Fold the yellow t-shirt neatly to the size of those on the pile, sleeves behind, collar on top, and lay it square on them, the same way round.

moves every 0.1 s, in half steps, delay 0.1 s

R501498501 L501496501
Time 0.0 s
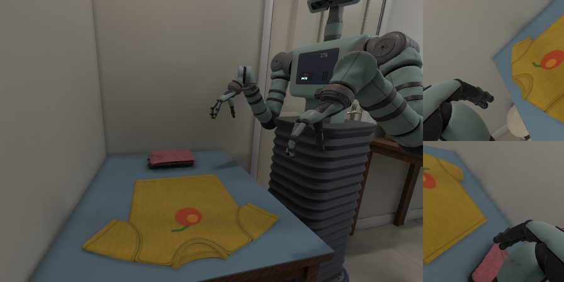C515 R514530475500600500410500457081t513490603i518589604m503590605e576539515 L555533362500600500590500543081t513510603i518411604m503410605e638528381

Re494500508
Re486502518
hold
hold
R501496504 L501496504
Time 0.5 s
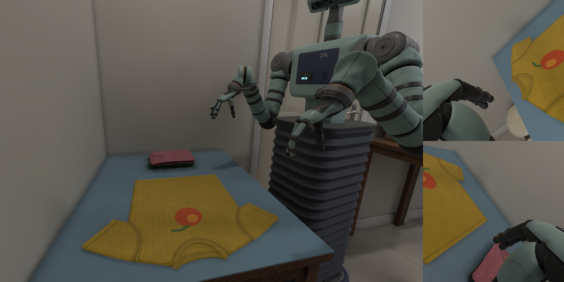C515 R514530475500600500410500457081t513490603i518589604m503590605e574539517 L555533362500600500590500543081t513510603i518411604m503410605e638528381

hold
hold
hold
B504503500
B513511500
B525521499
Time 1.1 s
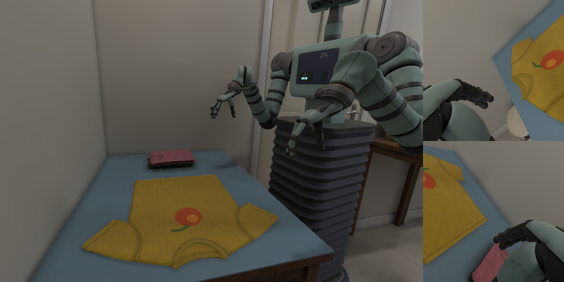C515 R514530475500600500410500457081t513490603i518589604m503590605e574539516 L555533362500600500590500543081t513510603i518411604m503410605e637528380

B535528499
B541533499
B543536499
B542534499
B537530499
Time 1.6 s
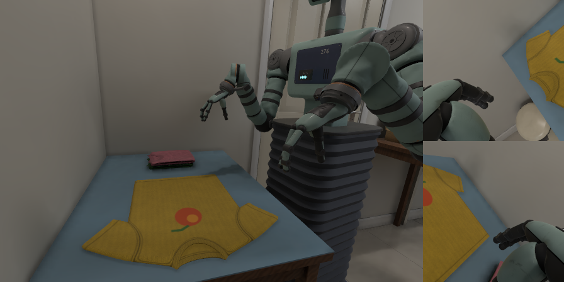C515 R501530449500600501410500457081t513490603i518589604m503590605e561539489 L542534336500600501591499542081t513510603i518411604m503410605e624528353

L506490513 B529524499
B518515499
hold
hold
hold
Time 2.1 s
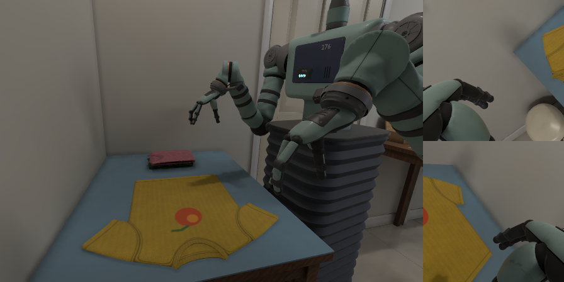C515 R495530437500600501409500458081t513490603i518589604m503590605e557540479 L535534323500600501591499542081t513510603i518411604m503410605e619528342

hold
R496500493
hold
hold
hold
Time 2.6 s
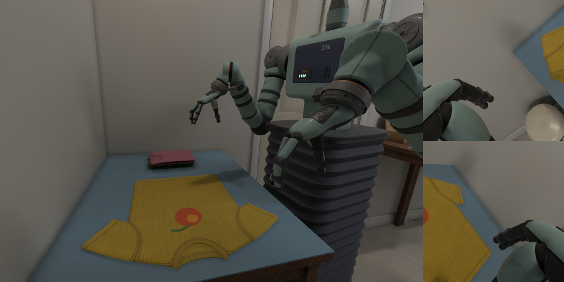C515 R496530438500600500409500458081t513490603i518589604m503590605e556539479 L536533325500600500591500542081t513510603i518411604m503410605e619528343

hold
hold
hold
R500506500e487508512 L500506500e505500490
R500518500e479520525 L500518500e511504479
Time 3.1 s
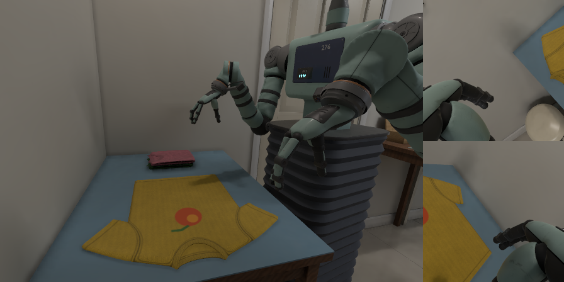C515 R496530438500600500409500458081t513490603i518589604m503590605e555540481 L536533325500600500591500542081t513510603i518411604m503410605e619528342

R500530503e475534526 L500530503e512514475
R500538503e473542527 L500538503500500500500e512522475
R500548503e473544533 L501546501e514526477
R500548503e476542530 L501546501e514528479
R500540503e479540519 L503540503e508528482
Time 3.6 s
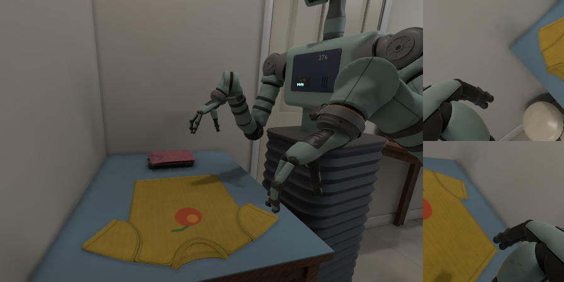C515 R496541438500600501409500458081t513490603i518589604m503590605e550549488 L536544324501600500591499542081t513510603i518411604m503410605e623532337

R501536501e481540512 L501536501e505528482
R503538503e481540509 L500536503e504526480
R501538504501500499500e483542508 L501538501e504528480
R501538501e481540506 L501538501e504528483
R501538501e481540512 L501536501e504526483
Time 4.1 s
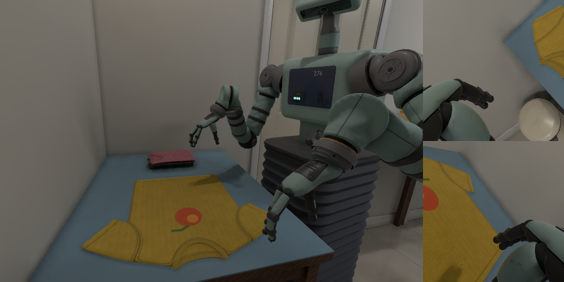C515 R496553438500600501409501458081t513490603i518589604m503590605e545560492 L536556324501600500591499542081t513510603i518411604m503410605e625540332

R501536501e483540511 L503536503500500500500e504524480
R500536503e483540508 L503534503e504524480
R500534503e481540506 L501532501e501522480
R501536501e477540510 L500534503e502520479
R501536501e477540510 L500536503e504518478
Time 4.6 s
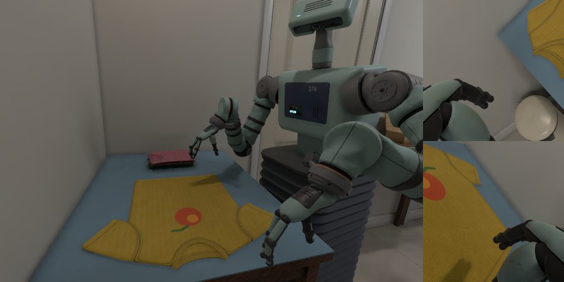C515 R496564438500600501409501458081t513490603i518589604m503590605e540572495 L536567324501600500591499542081t513510603i518411604m503410605e626547327

R501534504e477540507 L501534501e504514475
R503526503e486546491 L503526503e503508473
R501518501499500501500e502548466 L503516503e500498470
R494502505499500499500 L494506505e495510507
hold
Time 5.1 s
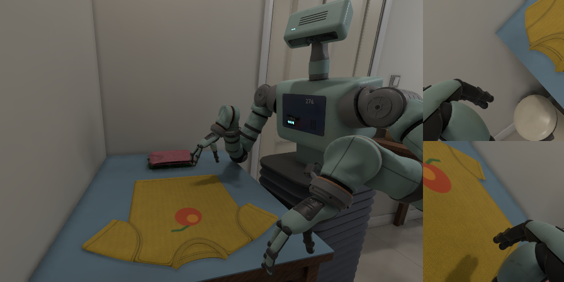C515 R497570438500600501409500458081t513490603i518589604m503590605e535579496 L537570325499600500591501542081t513510603i518411604m503410605e628546319

L497510503
R498498504500500500500
hold
Re494496505
Re465482532
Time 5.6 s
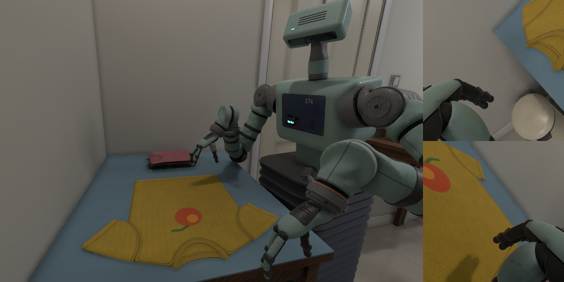C515 R496570438500600501409500458081t513490603i518589604m503590605e535579496 L536574325500600500591499542081t513510603i518411604m503410605e627550322

Re435462556
Re423448564
Re421434561
Re424424556
Re427418548
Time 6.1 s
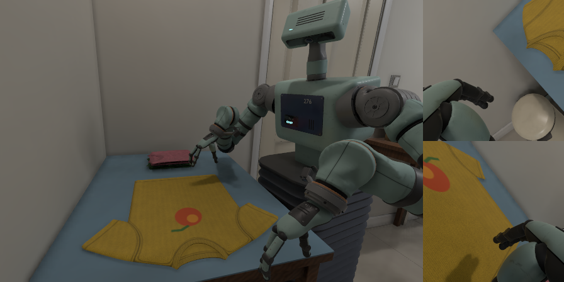C515 R496571438500600502409500458081t513490603i518589604m503590605e519568510 L536574325501600500591499542081t513510603i518411604m503410605e627550322

Re435416538
Re456438523
hold
hold
hold
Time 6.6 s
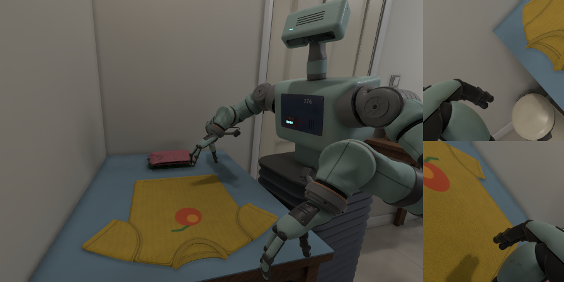C515 R496571439500600501409500458081t513490603i518589604m503590605e506551518 L536574325501600500591499542081t513510603i518411604m503410605e627550322

hold
R493498501t500502501i500498501m500497500 L491498505t500498501i500502501m500503500
R484496501t500508501i500492501m500492500 L480496508500502500500t500492501i500508501m500508500
R477494502499502501500t500511501i500489501m500488500 L471494510t500489501i500511501m500512500
R472494502499504501500t500512500i500488500m500488500 L467494514500502500500t500488500i500512500m500512500
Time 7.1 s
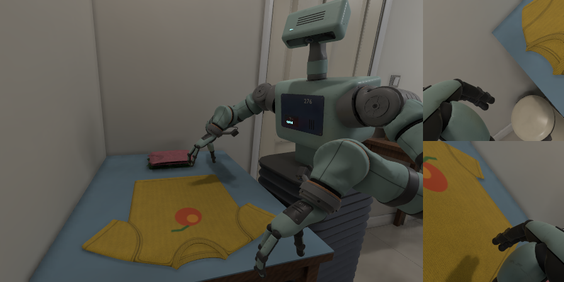C515 R493570438500600501409500458073t513497605i518581606m503582605e505550518 L532574326501600501591499541073t513503605i518419606m504418605e623550322

R466496501t500512500i500489500m500488500 L460494518t500488500i500511500m500512500
R462496502500502500500t500505500i500498500m500498500 L454494518499504501500t500495500i500502500m500502500
R457496504499504499500t501517499i500489499m500493499 L448494520t500483499i500511499m500507499
R453496502499504499500t500502500i500497500m500497500 L444494521500504500500t500498500i500500499m500501500
R449496500499504501500t500512499i500493500m500495500 L440494523500504500500t500487499i500508500m500505500
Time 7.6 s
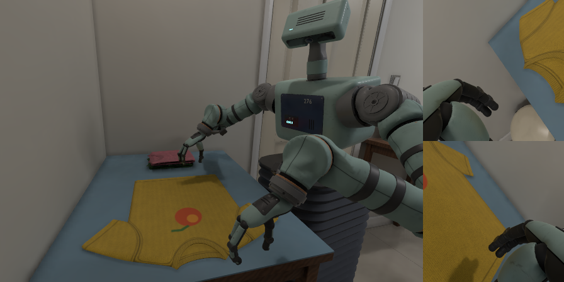C515 R482570439501600501408501461046t513512604i518569605m503572605e504549519 L520573330501600500592499539046t513488604i518431605m504428605e611552322

R448498502500506503500t499495500i500502500m500500501 L435494524501504501500t500505500i500498500m500501500
R445498502i500502500 L434496525500506503500
R445500502499504501500m500501500 L432498527499506501500i500497500
R445504502499506501500t500497500 L432500527500504500500
R445506502 L432500524499504501500
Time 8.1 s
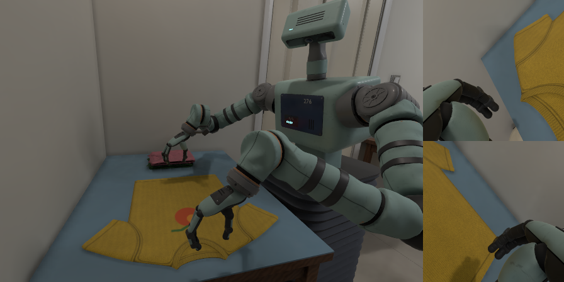C515 R467570439500600500406500465048t512509604i518570605m504570606e502547518 L501573337501600500594499534048t513491604i518430605m504430605e592553326

R446508500499504501500 L432502524500504503500
R450512502499506501500 L437506523500504503500
R456518502 L441510521500504503500
R460522501500504500500 L445514520501504501500
R467526500 L452518519500504500500
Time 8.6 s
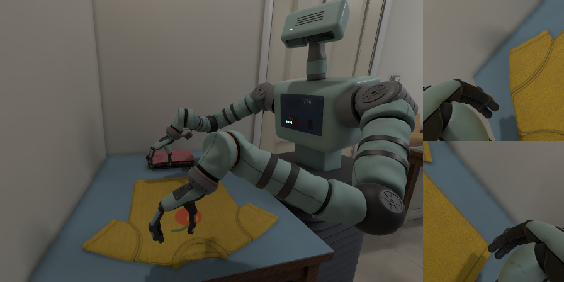C515 R452575439501600500405501469049t512509604i518570605m504570605e501546515 L482575343501600500595499531049t513492604i518430605m504430605e576551333

R476528500500504503500 L460522515499504501500
R486528499 L470526511
R493524501499502501500 L480526508500502503500
R499520501500502500500 L490524504
R500516500500502500500 L497520503501502501500
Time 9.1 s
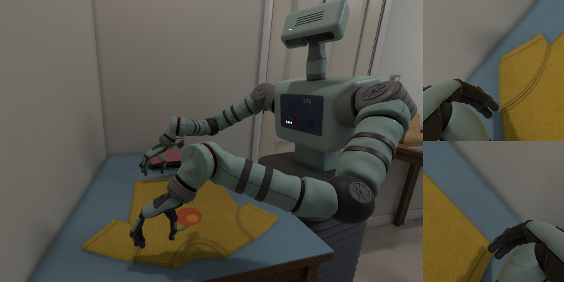C515 R446583439500600500404500472049t512509604i518570605m504570605e502549512 L472583346500600500596500528049t513492604i518430605m504430605e567550340

R503508500 L501510501
R503500500 L503502500
hold
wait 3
R504496499 L503494500
R504494499 L504492499
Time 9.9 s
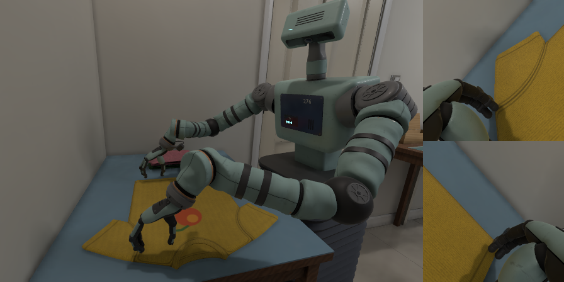C515 R446585439500600500404500473049t512509604i518570605m504570605e502550512 L472585347500600500596500527049t513492604i518430605m504430605e568551340

hold
R503494500
hold
hold
R503500500 L503500503
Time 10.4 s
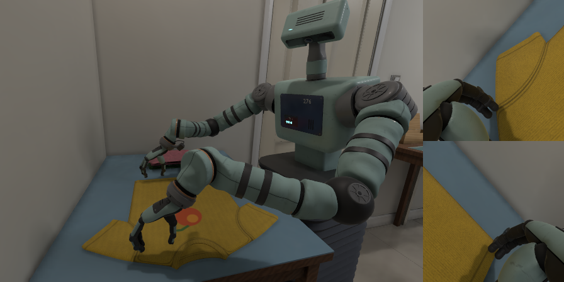C515 R446585439500600500404500473049t512509604i518570605m504570605e502550512 L472585346500600500596500527049t513492604i518430605m504430605e568551340

R503504500 L503504503
R501508501 L501506501
R501508501 L501508501
R503510500 L503512503
R503512500 L503512503
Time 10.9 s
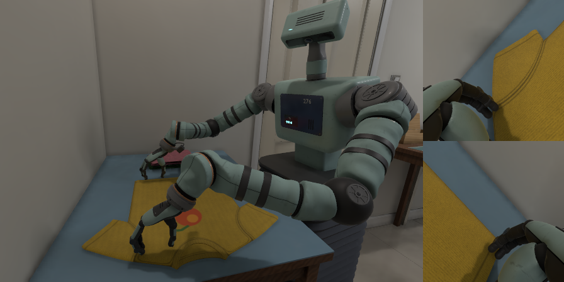C515 R446588439500600500404500473049t512509604i518570605m504570605e503551512 L472588347500600500596500527049t513492604i518430605m504430605e568552341

R503510500 L503510503
R503510500 L503510503
R501508501 L501508501
R501504501 L501506501
R503504500
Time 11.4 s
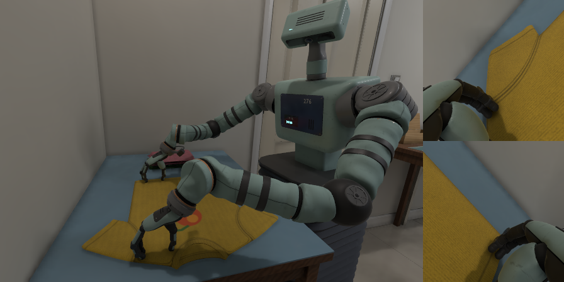C515 R446590439500600500404500473049t513508604i518570605m504570605e504552512 L472590347500600500596500527049t513492604i518430605m504430605e568553342

hold
hold
Rt500505500i500496500m500496500 Lt500494500i500505500m500504500
Ri500495500m500495500
Rt500505500 Li500505500m500505500
Rt500505500i500495500m500495500 Lt501495500i500505500m500504500
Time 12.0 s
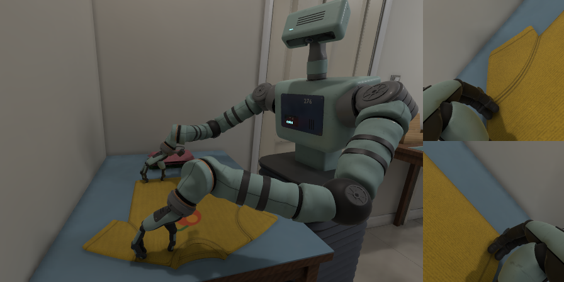C515 R447590439500600499404500473044t512511604i518567605m503568605e504552512 L472590347500600500596500527044t512489604i517432605m504433605e568553342

Ri500495500m500496500 Li500505500m500504500
Rt500504500i500495500m500496500 Lt500496500i500505500m500504500
Rt500504500i500495500m500496500 Lt500496500i500505500m500504500
Rt500504500i500495500m500496501 Lt500496500i500505500m500504500
Rt500505500i500495500m500496501 Lt500495500i500505500m500504501
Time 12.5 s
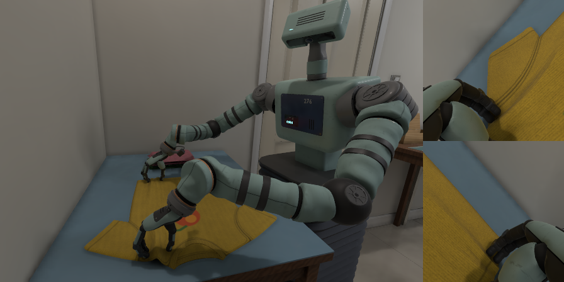C515 R447590439500600499404500473036t512514604i518562605m504562605e504552512 L472590348500600500596500527035t512486604i517438605m504439605e568553342

Ri500495500m500496500 Li500505500m500504501
Rt500505500i500494500m500495500 Lt500495500i500505500m500504500
Rt500505500i500494500m500495500 Lt500495500i500505500m500505500
Rt500505500i500494500m500496500 Lt500495500i500505500m500505500
Rt500505500i500494500m500495500 Lt500495500i500505500m500505500
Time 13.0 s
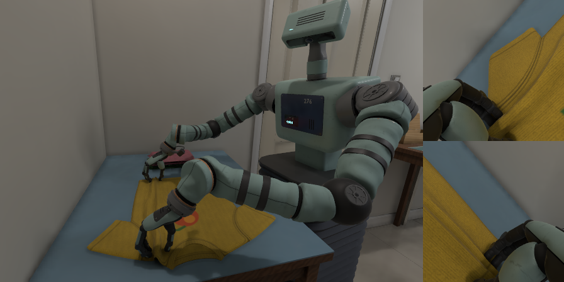C515 R447590439500600499404500473023t513519605i518554606m504555605e504552512 L472590348500600500596500527023t512481605i518445605m504446605e568553342

Rt500506500i500494500m500496500 Lt500494500i500505500m500505500
Rt500506500i500493500m500496501 Lt501494500i500506500m500505500
Rt500506499i500493499m500495500 Lt501494500i500506500m500505500
Rt500507499i500492499m500495500 Lt500493500i500506500m500505500
Rt500506500i500493499m500495500 Lt500493500i500506500m500505500
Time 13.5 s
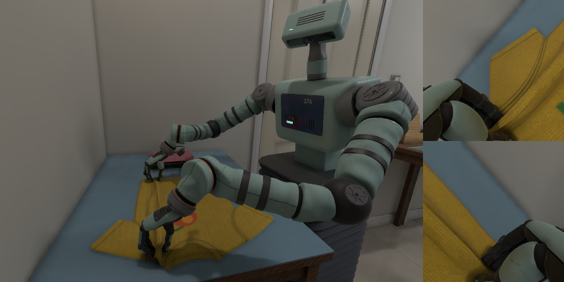C515 R447590439500600499404500473011t513525605i518547606m504549605e504552512 L472590348500600500596500527011t513476605i518452606m504452605e568553342

Rt500505500i500494499m500495500 Lt500493500i500506500m500505500
Rt500506500i500494499m500495500 Lt500492500i500507499m500505500
Rt500508499m500495500 Lt500492499i500507498m500506500
R500506500t500503499m500495500 Lt500492498m500502499
Rt500504499 Lt502478492i498514494m500507496
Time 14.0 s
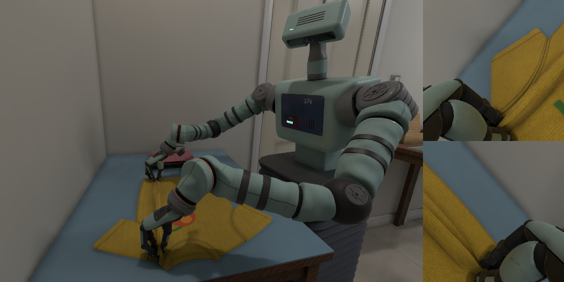C515 R447590439500600499404500473002t513527606i518541605m504543606e504552511 L472590348500600500596500527002t512472606i518457606m503458607e568553342

Rt501517495i498491496m500496498 Lt504466484i497521489m501511493
Rt503529488i497484492m501493495 Lt505461478i496525485m501513492
Rt505539479i496477486m501489492 Li495524486
Rm501489493
Rt505538480
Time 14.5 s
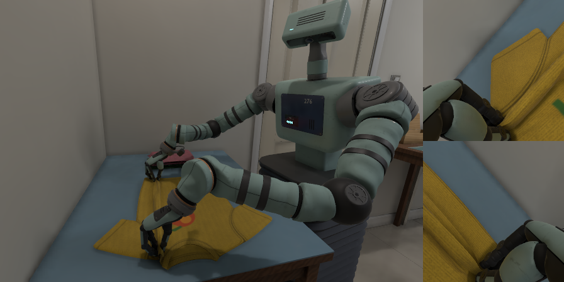C515 R447590438500600500404500473000t513528605i518539605m504542605e504552511 L472590348500600500596500527000t513470605i518458605m504459605e568553342

Lt505462479
Rt505538480
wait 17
R501498501 L501496499
R500488500 L501488499499500501500
R499470499500500503500 L501470499
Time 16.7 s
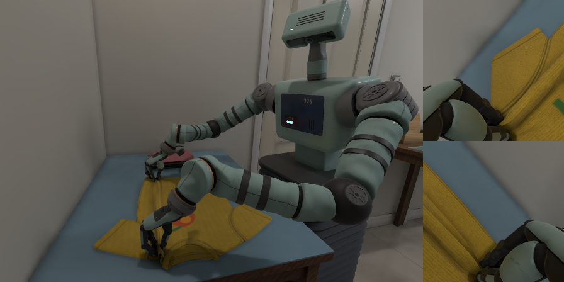C515 R447590438500600500404500473000t513529605i518540605m502540604e504552511 L472590347500600500596500527000t513470605i519458605m504459605e568553342

R499452499500498506500 L503452497498498504500
R496440496498498507500 L504440496498498507500
R495436491497498506500 L505434493498498507500
R489434488498496504500 L502434490498498504500
R487434485498494504500 L501436489498498504500
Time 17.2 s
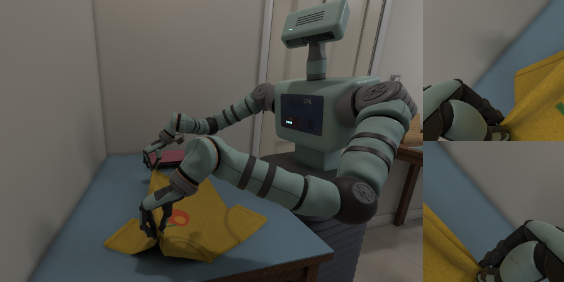C515 R445576437496600498404495471000t513530605i518540605m502540604e501548511 L472576346495600498596505529000t513470605i519458605m504459605e568550339

R488442487498496504500 L502442490498498504500
R491450490498496504500 L503448492498498504500
R493462493498496504500 L505462493500498503500
R496474493 L503476497
L501488499
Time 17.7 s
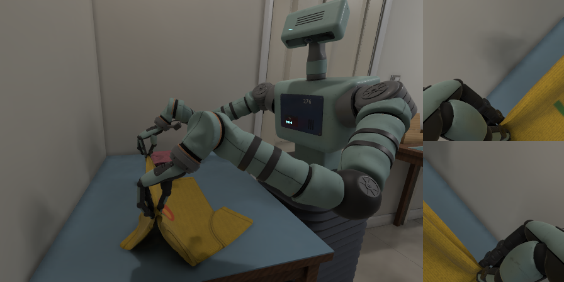C515 R441563434492600497406492467000t513530605i518540605m502540604e497542509 L472563344492600498595508530000t513470605i519458606m504459605e567546336

hold
hold
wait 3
R500490500 L501490499499498501500
R497482497500498503500 L502482496
R496474493 L503474494500498503500
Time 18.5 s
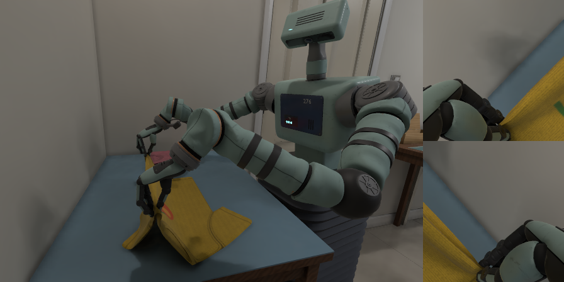C515 R441562433492600497406492467000t513530605i518540605m502540604e496541508 L472562343492600497595509531000t513470605i519458606m504459605e566545336

R493468490500498503500 L503470494
R491462487498496504500 L502464493500498503500
R488456487497494503500 L503456492498498504500
R487452485498494504500 L503450489498498504500
R484446482498494504500 L502446487498496504500
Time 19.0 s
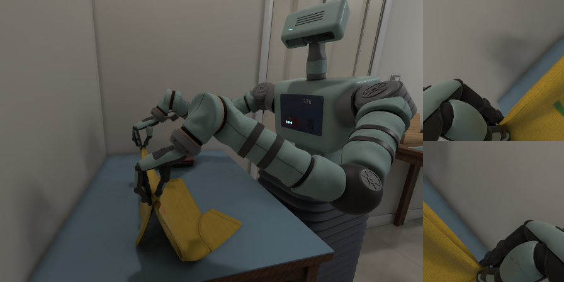C515 R438553430490599495407489464000t513530605i518540605m502540604e493537505 L472553341489599497594511532000t513470605i519458606m504459605e565542335

R481442476498494504500 L502442487498496504500
R480438475497494506500 L502440485497496506500
R479436474497492506500 L501438483497494506500
R476434471497490506500 L501436483498494504500
R473434470498490507500 L501434483498494504500
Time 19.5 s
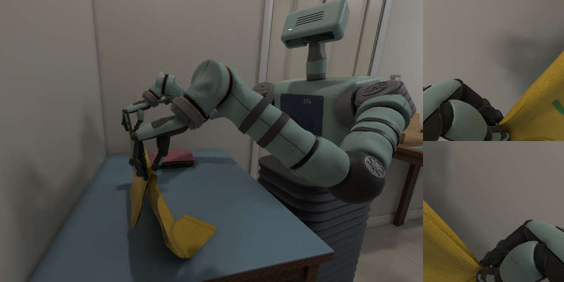C515 R432538423486599493410484458000t513530605i518540605m502540604e489529497 L472538337485599494592516536000t513470605i519458606m504459605e563535333

R475436469498492507500 L501434483497494506500
R475436469497492506500 L501436483497494506500
R475438469497490506500 L504438483497494506500
R476440468497490506500 L502440485497496506500
R477444469497492506500 L501444486498496504500
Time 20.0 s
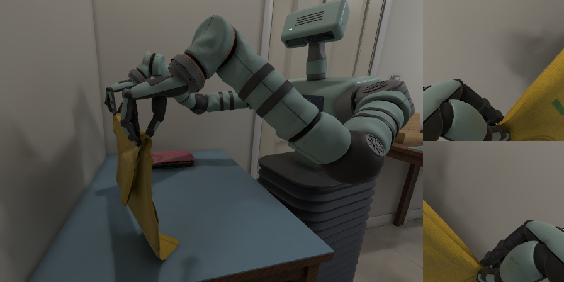C515 R423521414482598490415480451000t513530605i518540605m502540604e487517486 L471521332481598491589521541000t513470605i519458606m504459605e559525332

R479450474497492506500 L501450486498494504500
R481454476497492506500 L502454487498494504500
R484460479497494506500 L502460490497496503500
R487466482497496503500 L500466492497496503500
R491472487499496501500 L502472493
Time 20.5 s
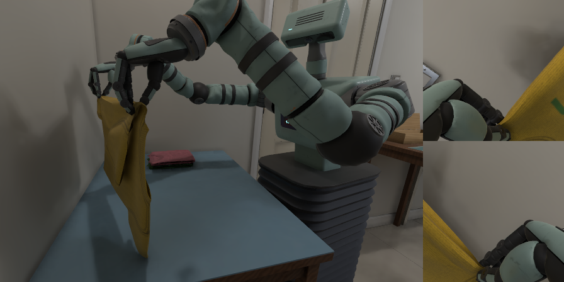C515 R417508406480597486420475445000t513530605i518540605m502540604e487506475 L470508328478597489586524544000t513470605i519458606m504459605e557518332

R496480490500496503500 L502480496
R499488496 L503488500
R501494501499500501500
hold
hold
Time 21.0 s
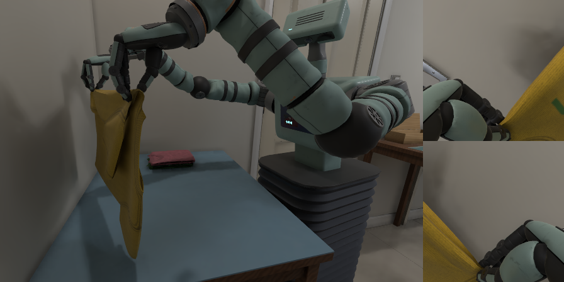C515 R414504404479597485422474443000t513530605i518540605m502540604e488501471 L470504326478597488586525545000t513470605i519458606m504459605e556515332

hold
hold
hold
R504498504
hold
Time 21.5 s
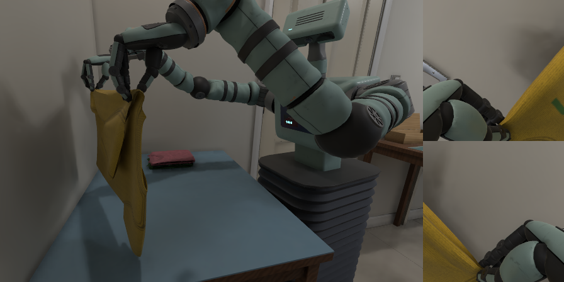C515 R414504404479597484422474444000t513530605i518540605m502540604e488501471 L470504326478597488586526545000t513470605i519458606m504459605e556515332

hold
hold
hold
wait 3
R511502506 L510502508
R516508512 L515508511
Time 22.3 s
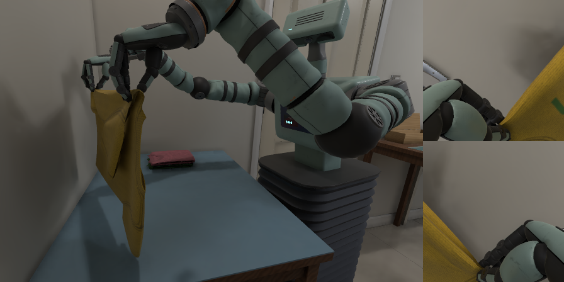C515 R415504404479597484422474444000t513530605i518540605m502540604e488501471 L470504327478597488586526545000t513470605i519458606m504459605e556515332

R520514517 L519512512501498499500
R523516517499500501500 L523516517503498497500
R526520520 L526522520502500496500
R532526520499498501500 L529524523502500496500
R534530523499498501500 L533528524503498494500
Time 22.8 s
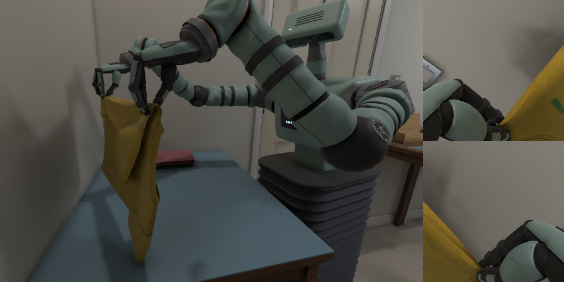C515 R420510408478596484422472444000t513530605i518540605m502540604e487510479 L476510331480597489586523546000t513470605i519458606m504459605e559520331

R537532526497500503500 L536532524503498494500
R537534529e503538548 L537534526503500494500
R540538529499500501500 L538536527503500494500
R543540529499500501500 L540538529503498494500
R544542530499500501500 L543540529503498494500
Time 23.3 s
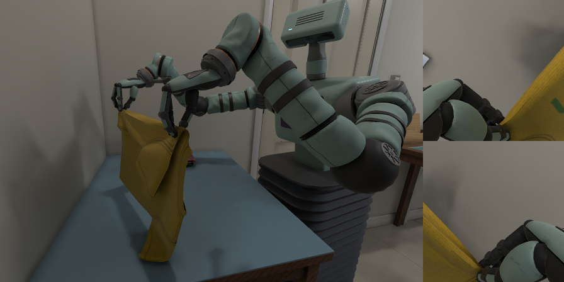C515 R430520415475595482423469445000t513530605i518540605m502540604e487521493 L486520338484598491586518547000t513470605i519458606m504459605e564529329

R542544532499500501500 L543542529505498493500
R541544530499498501500 L543542529505500493500
R541544530499498501500 L540542529503500494500
R540542529500500503500 L538542527503498494500
R540540526499500501500 L537540526505498493500
